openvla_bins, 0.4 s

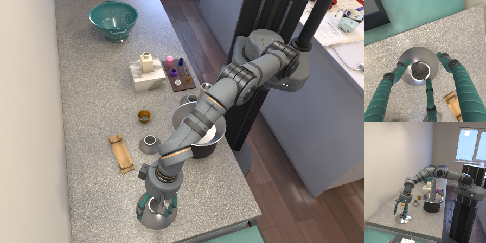R -96 278 871, -26 69 67, -72 32 -61, 85. Base. Camera 912, 8 -59 -80

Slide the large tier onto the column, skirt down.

128 128 128 128 128 128 123 128 128 128
